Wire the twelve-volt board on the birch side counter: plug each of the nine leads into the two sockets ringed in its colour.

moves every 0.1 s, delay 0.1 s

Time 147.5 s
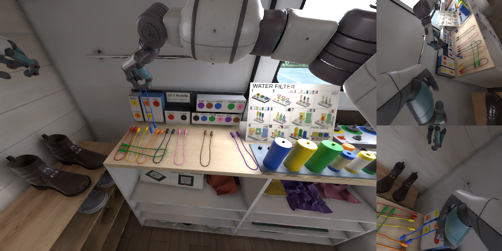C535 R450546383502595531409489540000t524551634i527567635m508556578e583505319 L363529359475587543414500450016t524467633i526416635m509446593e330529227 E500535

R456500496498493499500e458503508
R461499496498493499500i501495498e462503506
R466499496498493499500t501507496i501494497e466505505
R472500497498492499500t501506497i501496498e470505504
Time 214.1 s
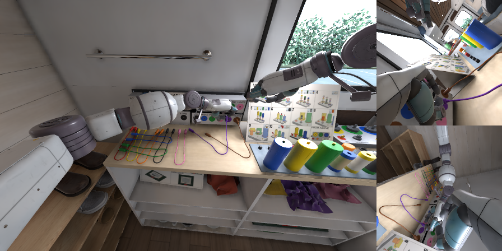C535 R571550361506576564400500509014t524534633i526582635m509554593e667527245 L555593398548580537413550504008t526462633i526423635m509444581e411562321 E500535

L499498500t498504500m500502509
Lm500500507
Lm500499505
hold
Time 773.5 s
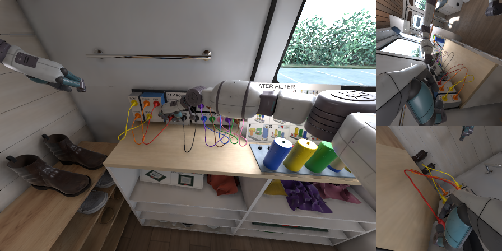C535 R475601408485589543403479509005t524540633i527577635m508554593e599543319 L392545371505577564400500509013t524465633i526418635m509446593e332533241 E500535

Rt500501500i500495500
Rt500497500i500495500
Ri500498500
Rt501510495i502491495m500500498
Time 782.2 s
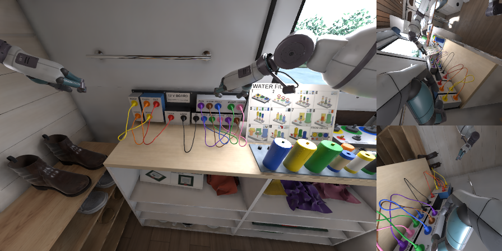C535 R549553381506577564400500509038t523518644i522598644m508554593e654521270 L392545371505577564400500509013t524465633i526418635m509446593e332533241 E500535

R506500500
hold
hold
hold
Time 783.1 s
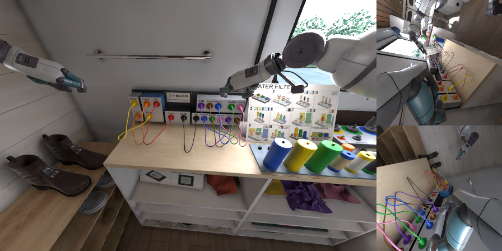C535 R552553381506577564400500509038t523518644i522598644m508554593e655522269 L392545371505577564400500509013t524465633i526418635m509446593e332533241 E500535

hold
hold
hold
hold
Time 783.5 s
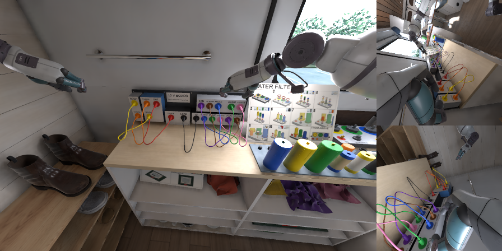C535 R552553381506577564400500509038t523518644i522598644m508554593e655522269 L392545371505577564400500509013t524465633i526418635m509446593e332533241 E500535

hold
hold
hold
hold
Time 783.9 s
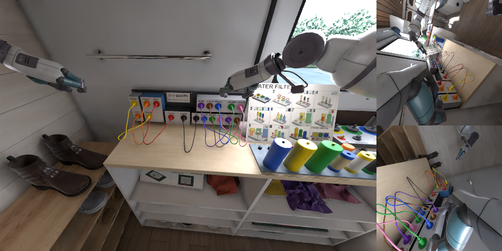C535 R552553381506577564400500509038t523518644i522598644m508554593e655522269 L392545371505577564400500509013t524465633i526418635m509446593e332533241 E500535

done
